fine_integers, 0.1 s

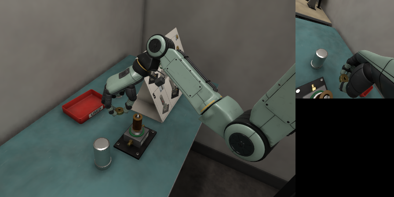R 516 -172 140, -1 1 -100, 93 36 0, 21, tips 17 37 148, 31 76 149, 6 77 150, -14 52 68. Camera 326 337 636, 14 -77 -63, -96 -25 9
51560,-17172,14021,-17725,-25812,-33,2062,1703,3664,14770,3061,7567,14910,630,7704,14971,-1364,5214,6764

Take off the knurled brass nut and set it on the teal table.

53367,-17115,12050,-19737,-24398,-4,579,2055,7461,13107,2797,5758,14234,697,5567,13991,-1363,5223,6766
